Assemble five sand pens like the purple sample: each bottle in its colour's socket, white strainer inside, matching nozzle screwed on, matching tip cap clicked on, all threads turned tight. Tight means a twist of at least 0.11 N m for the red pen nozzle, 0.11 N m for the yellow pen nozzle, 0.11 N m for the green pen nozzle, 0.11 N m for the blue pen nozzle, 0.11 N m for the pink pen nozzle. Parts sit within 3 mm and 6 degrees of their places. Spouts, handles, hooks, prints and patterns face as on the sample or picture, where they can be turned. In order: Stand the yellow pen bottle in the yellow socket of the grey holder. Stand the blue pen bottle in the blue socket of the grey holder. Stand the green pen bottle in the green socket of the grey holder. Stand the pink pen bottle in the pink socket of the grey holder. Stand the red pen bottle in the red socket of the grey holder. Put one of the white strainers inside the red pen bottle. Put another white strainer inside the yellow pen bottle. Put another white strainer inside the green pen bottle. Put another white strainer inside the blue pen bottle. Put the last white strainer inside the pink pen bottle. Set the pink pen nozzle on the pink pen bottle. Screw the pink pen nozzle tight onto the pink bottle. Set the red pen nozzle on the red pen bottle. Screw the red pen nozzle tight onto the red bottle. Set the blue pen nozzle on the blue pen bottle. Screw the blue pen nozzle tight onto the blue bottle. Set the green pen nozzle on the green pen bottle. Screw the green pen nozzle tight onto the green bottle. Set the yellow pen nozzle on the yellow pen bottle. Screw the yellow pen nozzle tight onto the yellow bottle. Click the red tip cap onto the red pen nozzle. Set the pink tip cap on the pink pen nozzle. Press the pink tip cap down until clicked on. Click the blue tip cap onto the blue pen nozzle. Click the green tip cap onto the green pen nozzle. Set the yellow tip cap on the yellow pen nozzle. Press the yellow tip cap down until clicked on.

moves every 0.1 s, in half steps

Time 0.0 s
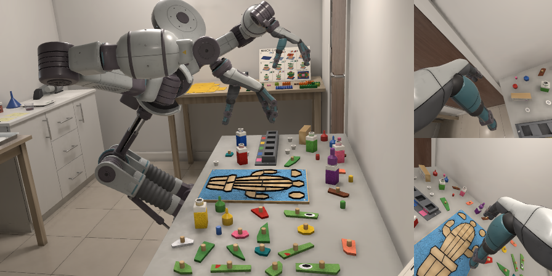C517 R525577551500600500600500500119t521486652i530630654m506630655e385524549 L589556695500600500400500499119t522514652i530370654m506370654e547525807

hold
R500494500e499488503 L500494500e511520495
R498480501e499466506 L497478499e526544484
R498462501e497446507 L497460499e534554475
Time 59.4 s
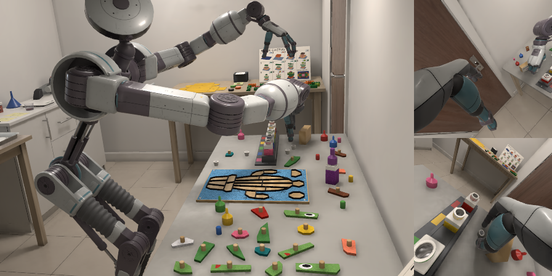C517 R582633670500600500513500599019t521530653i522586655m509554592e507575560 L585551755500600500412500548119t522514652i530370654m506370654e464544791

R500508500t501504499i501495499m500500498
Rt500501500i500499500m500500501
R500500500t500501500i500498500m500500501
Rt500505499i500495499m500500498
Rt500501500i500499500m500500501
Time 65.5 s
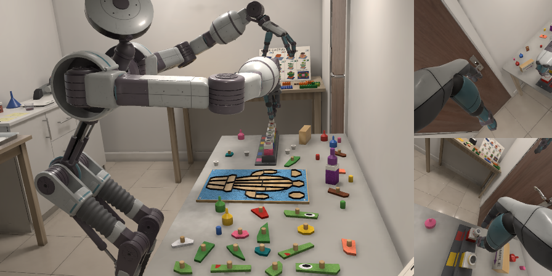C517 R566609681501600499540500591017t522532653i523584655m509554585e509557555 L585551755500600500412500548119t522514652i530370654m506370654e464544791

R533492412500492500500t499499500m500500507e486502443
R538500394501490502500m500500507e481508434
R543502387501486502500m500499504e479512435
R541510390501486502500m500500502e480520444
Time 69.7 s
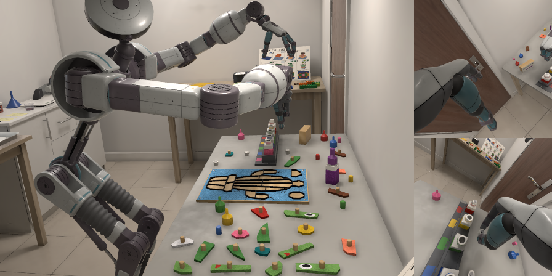C517 R569612657501600500539500592004t521540653i524575655m509554580e503561535 L585551755500600500412500548119t522514652i530370654m506370654e464544791

R455458556500516500500
R464476545500512500500
R476504529
R488518515
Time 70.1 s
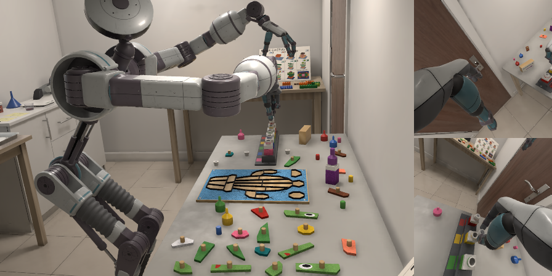C517 R561607667501600499547500588004t521540653i524575655m509555579e504555539 L585551755500600500412500548119t522514652i530370654m506370654e464544791

R498518504
hold
R500500500
hold
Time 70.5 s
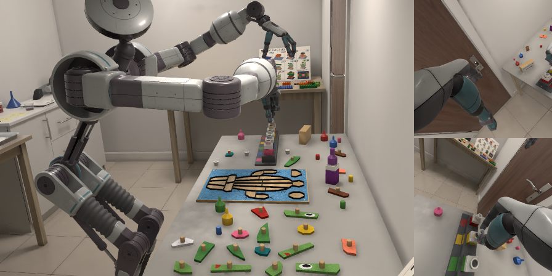C517 R561609667501600499547500588004t521540653i524575655m509555579e504556539 L585551755500600500412500548119t522514652i530370654m506370654e464544791

hold
R500504500503502501500t502510498m500501499
R499508498504502500500
R496512498504500500500
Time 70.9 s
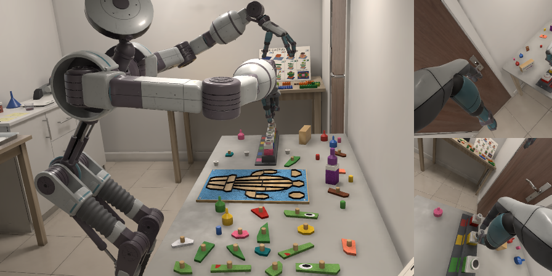C517 R561610667501600501548499588005t521540653i524575655m509556578e504557538 L585551755500600500412500548119t522514652i530370654m506370654e464544791

R497510499
R500510500
R501508502
R500510500
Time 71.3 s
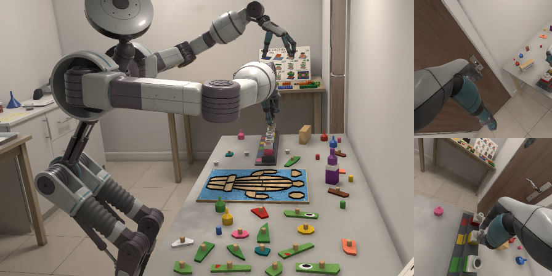C517 R561612667501600502547498588005t521540653i524575655m509556578e504559538 L585551755500600500412500548119t522514652i530370654m506370654e464544791

R500508500
R500510500
R500508500
R500508500
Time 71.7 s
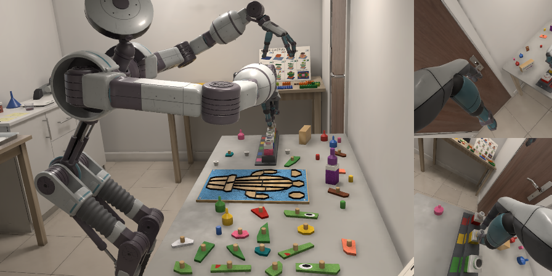C517 R561614667501600502547498588005t521540653i524575655m509556578e504560538 L585551755500600500412500548119t522514652i530370654m506370654e464544791

R500504500
hold
hold
R500500500500502500500t502507498i501493498
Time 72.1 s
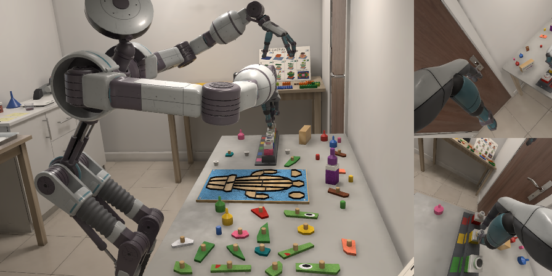C517 R561614667501600502547498588005t521540653i524575655m509556578e503561538 L585551755500600500412500548119t522514652i530370654m506370654e464544791

R500500500500504500500t500502499i500498499
Rt500499500i500501500
hold
Rt500499500i500501500
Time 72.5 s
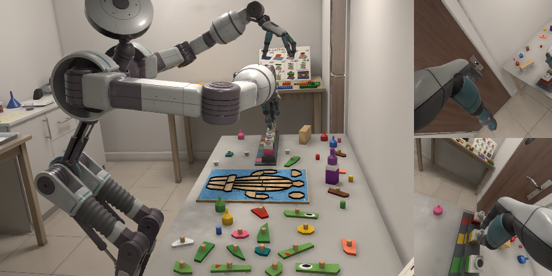C517 R561614667501600502549498587007t521539653i524577655m509556578e503561538 L585551755500600500412500548119t522514652i530370654m506370654e464544791

R500498500t500499500
R501486497500498500500t500497500i500503500e501486497
R503472493t500493500i499507500m500499505e499478491
R508470474500498500500t500494500m500499507
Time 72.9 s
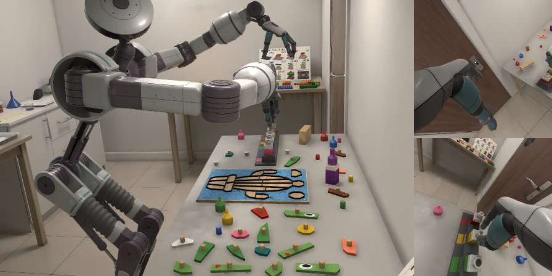C517 R561613667501600502548498588010t521537653i524578655m509556578e504558537 L585551755500600500412500548119t522514652i530370654m506370654e464544791

R513478452500500500500m500500507
R523490423500504500500m499500508
R528498405498506501500m499500507e471498438
R530506397498508501500i499500500m500499505e468500437
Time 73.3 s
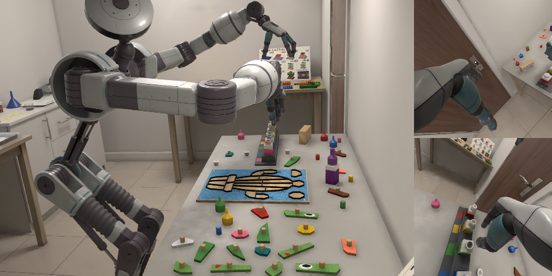C517 R565609653501600501550498587017t521532653i523584655m508555589e500558528 L585551755500600500412500548119t522514652i530370654m506370654e464544791

R527510403498506501500m500500503e469500442
R521524416498506501500m500500502e472510451
R519538432498506501500e477516463
R515556451498506501500e483524475
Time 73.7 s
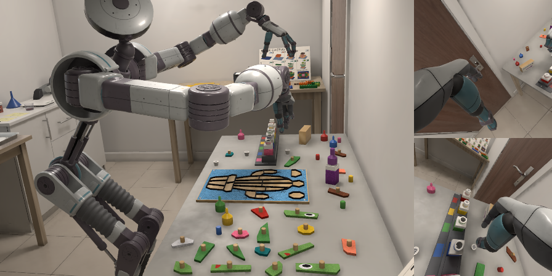C517 R569613636500600501554499584017t521532653i523584655m508554593e494559518 L585551755500600500412500548119t522514652i530370654m506370654e464544791

R511564465498506501500
R505562481
R503548493
R500526500
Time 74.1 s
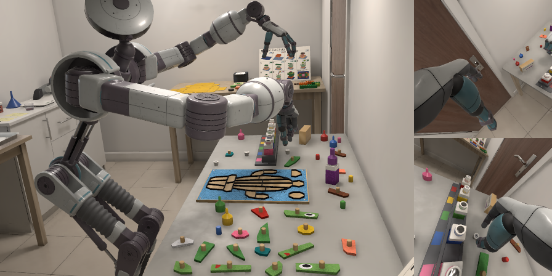C517 R571624631500600500556500583017t521532653i523584655m508554593e492565516 L585551755500600500412500548119t522514652i530370654m506370654e464544791

hold
hold
hold
R500500500
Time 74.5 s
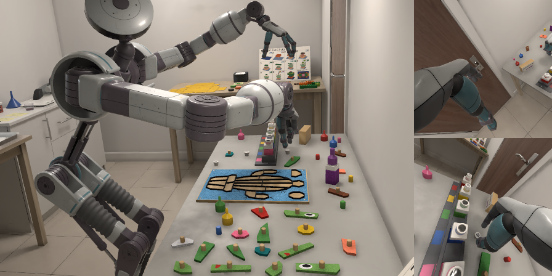C517 R571626631500600500556500583017t521532653i523584655m508554593e492566516 L585551755500600500412500548119t522514652i530370654m506370654e464544791

R500510500
R501524502
R501536502
R500536500e500512504
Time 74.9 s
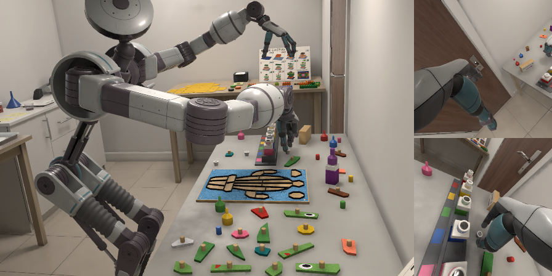C517 R571631631500600500556500583017t521532653i523584655m508554593e492568516 L585551755500600500412500548119t522514652i530370654m506370654e464544791

R500528500
hold
R500504500
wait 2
R500502500t500503500i500496500
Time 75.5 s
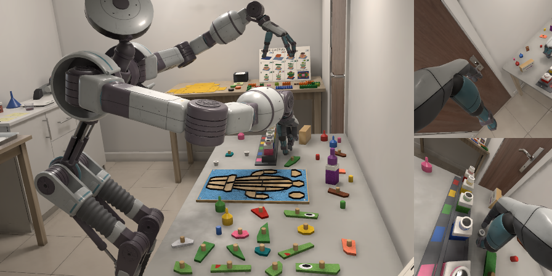C517 R571634631500600500556500583017t521532653i523584655m508554593e492569517 L585551755500600500412500548119t522514652i530370654m506370654e464544791

Rt500507500i501492500
R500502500t500510500i501490500
Rt500510500i501494500
Rt500504500i501494500
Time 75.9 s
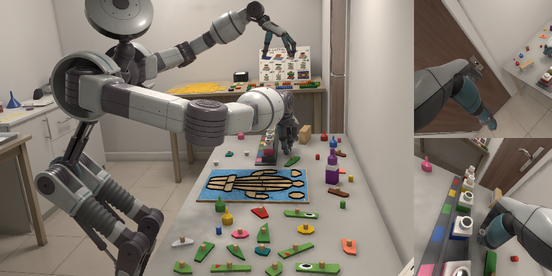C517 R571634631500600500556500583006t521540653i523577655m508554593e492569517 L585551755500600500412500548119t522514652i530370654m506370654e464544791

Rt501501499i501496499
Rt501504498i501491497m500500497
Rt502510497i502488496m500499496
Rt502512497
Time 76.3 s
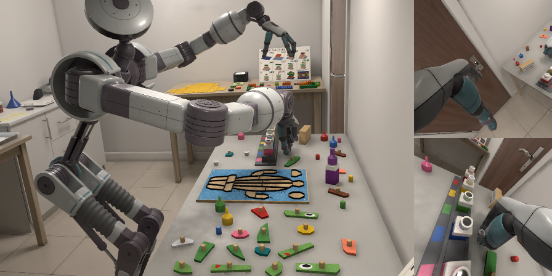C517 R571634631500600500556500583005t521539653i524574655m508554590e492569517 L585551755500600500412500548119t522514652i530370654m506370654e464544791

R500496500t502513497m500500496
R500478500m500500496
R500456500i501489497m500500496
R498428504m500500496
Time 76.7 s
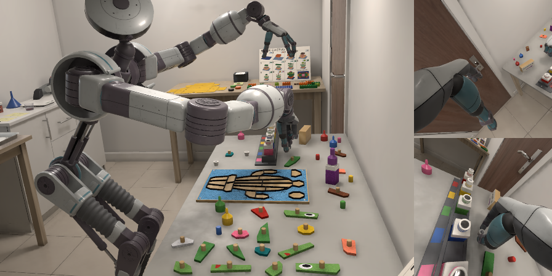C517 R571630631500600500556500583004t521540653i524574655m508554586e492568516 L585551755500600500412500548119t522514652i530370654m506370654e464544791

R492414510e505456497
R485412518500498500500t502511497m500500496e508452502
R479424527e511454507
R469448540498498501500m500501497
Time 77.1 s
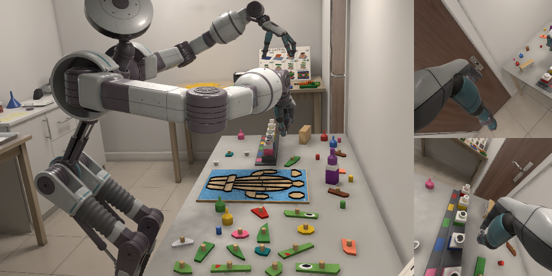C517 R569613634500600500555500583004t521540653i524574655m509554581e493559516 L585551755500600500412500548119t522514652i530370654m506370654e464544791

R461464552
R455478561
R453488562500498500500m500501499
R464500548
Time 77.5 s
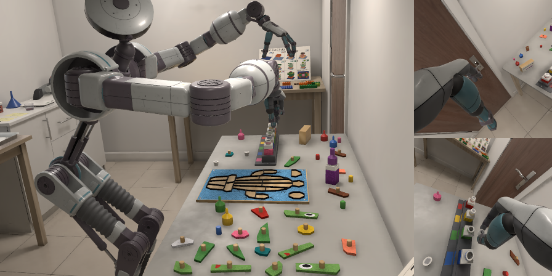C517 R560608645500600499555500584005t521540653i524574655m509555580e496556521 L585551755500600500412500548119t522514652i530370654m506370654e464544791

R477508531
R490510513
hold
hold
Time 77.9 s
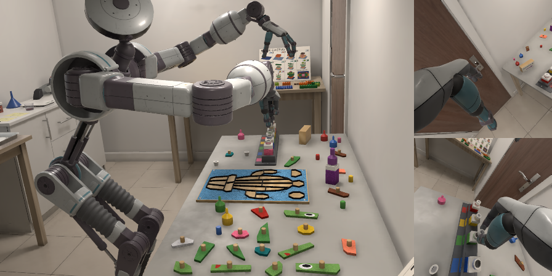C517 R557609649500600499554500584005t521540653i524574655m509556579e497557523 L585551755500600500412500548119t522514652i530370654m506370654e464544791

hold
hold
R500504500503500501500e498498497
R500510500506500501500
R502512499
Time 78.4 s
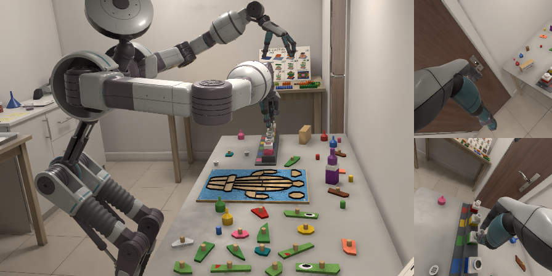C517 R557610650500600501554499584005t521540653i524574655m509556579e497557522 L585551755500600500412500548119t522514652i530370654m506370654e464544791

R500512500
R501508502
R499508503
R500508500
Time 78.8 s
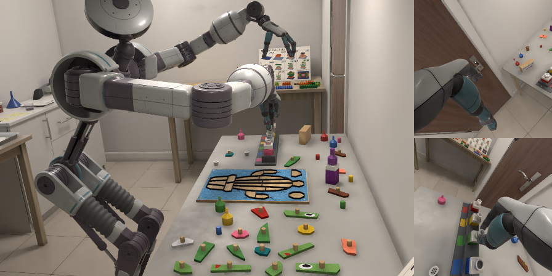C517 R557612650500600502554499584005t521540653i524574655m509556579e497558522 L585551755500600500412500548119t522514652i530370654m506370654e464544791

R499510498
R501510497
R500508500
R500506500
